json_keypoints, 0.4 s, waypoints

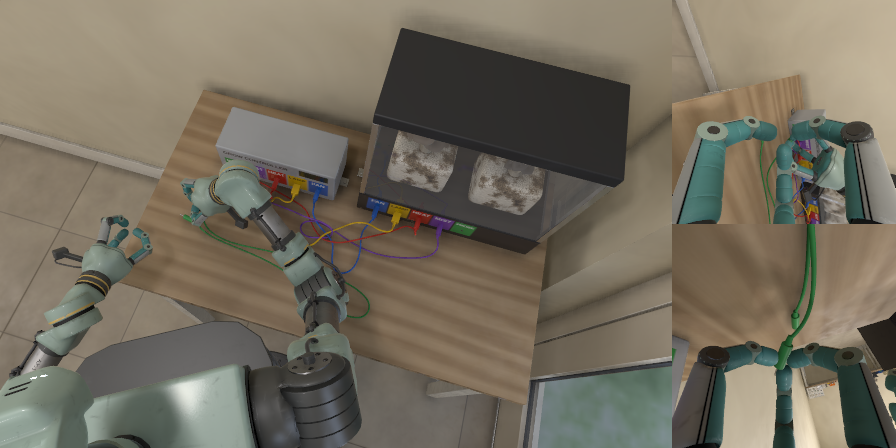R 552 -33 64, 30 52 -80, -25 85 46, 10, tips 0 -15 132, 10 6 131, -10 6 131. L 495 102 128, 84 -34 -41, 48 12 87, 19, tips 0 18 133, 15 -9 133, -15 -9 133. Base. Camera 33 -214 1101, 35 -12 -93, -24 -97 4
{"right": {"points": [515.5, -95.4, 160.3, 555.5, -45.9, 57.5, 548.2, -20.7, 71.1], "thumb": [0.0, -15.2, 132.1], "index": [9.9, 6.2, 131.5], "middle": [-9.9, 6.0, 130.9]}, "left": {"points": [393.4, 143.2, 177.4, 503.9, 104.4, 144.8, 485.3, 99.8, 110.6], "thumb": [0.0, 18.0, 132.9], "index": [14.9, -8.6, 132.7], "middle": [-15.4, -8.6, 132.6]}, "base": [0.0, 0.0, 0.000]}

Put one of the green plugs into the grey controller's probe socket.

{"right": {"points": [478.0, -141.2, 133.4, 536.7, -50.5, 80.1, 537.5, -42.4, 98.4], "thumb": [0.0, -7.6, 127.6], "index": [4.2, -1.7, 125.3], "middle": [-5.2, 0.3, 126.9]}, "left": {"points": [372.6, 101.8, 145.9, 473.8, 35.1, 135.8, 452.8, 19.5, 106.1], "index": [15.2, -8.6, 132.9], "middle": [-15.6, -8.7, 132.7]}}
